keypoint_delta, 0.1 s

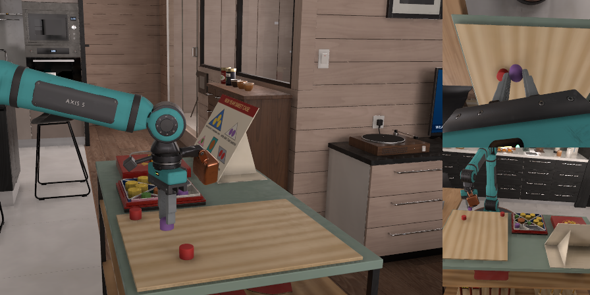R -121 413 1063, -1 100 -1, -54 0 84, 26. Camera 512, 0 23 97, 100 -1 0

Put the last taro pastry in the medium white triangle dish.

R504500583498501505503500497
